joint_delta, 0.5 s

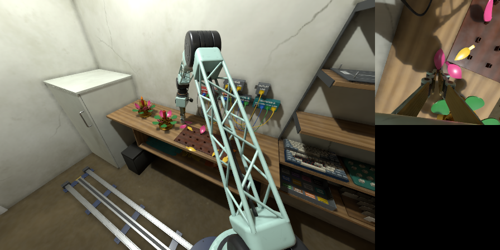R joints 6 52 76 0 52 117, 964 -99 34, 0 1 -100, -83 56 1, 7. Torso joints 18. Base. Head -20 37. Camera 62 181 682, 75 -27 -60, -34 -94 0

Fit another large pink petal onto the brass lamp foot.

R488458466496579427499 B500500500
